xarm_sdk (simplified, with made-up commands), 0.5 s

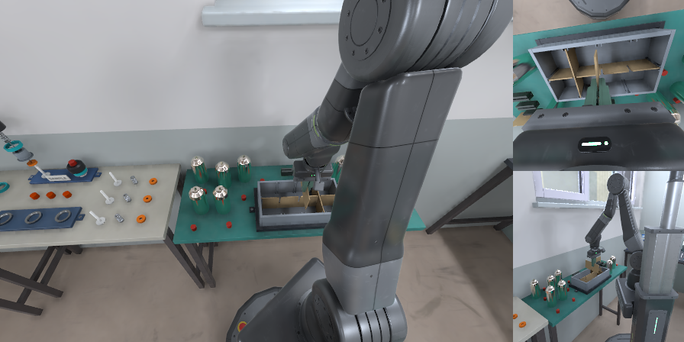R 298 288 150, 5 6 -100, -77 64 0, 2. Base. Camera -119 61 745, 43 50 -75, 76 -65 0
arm.set_servo_cartesian([297.6, 287.6, 150.1, 180.0, 4.5, -129.5])
arm.set_gripper_position(16)
base.move(0.0, 0.0, 0.0)

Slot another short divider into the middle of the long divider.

arm.set_servo_cartesian([289.3, 289.0, 147.3, 179.8, 4.5, -127.4])
arm.set_gripper_position(0)
base.move(0.0, -0.1, 0.0)
